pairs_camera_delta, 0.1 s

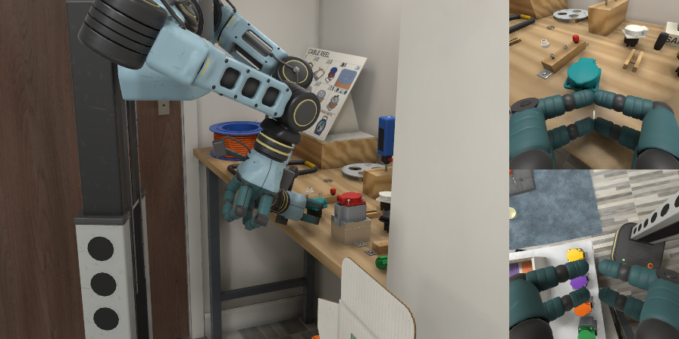R -34 95 1046, -43 89 17, -17 -27 95, 9, tips 19 -13 109, 19 12 109, -19 13 109, -19 -13 109. L 137 106 1599, 58 23 79, 77 17 -61, 0, tips 19 6 109, 19 -7 109, -19 -6 109, -19 7 109. Base. Camera 575, -1 -96 -28

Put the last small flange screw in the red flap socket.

R: position x=+0 y=+0 z=+0 thumb thumb_x=+0 thumb_y=+0 thumb_z=+0 index index_x=+0 index_y=+0 index_z=+0 middle middle_x=+0 middle_y=+0 middle_z=+0 ring ring_x=+0 ring_y=+0 ring_z=+0 | L: position x=+0 y=-10 z=-4 rotation rx=-2.0 ry=-2.8 rz=+0.9 thumb thumb_x=+0 thumb_y=-1 thumb_z=+0 index index_x=+0 index_y=+1 index_z=-2 middle middle_x=+0 middle_y=+3 middle_z=-2 ring ring_x=+0 ring_y=-2 ring_z=-2 | base forward=+0 left=+0 turn_left=+0.0
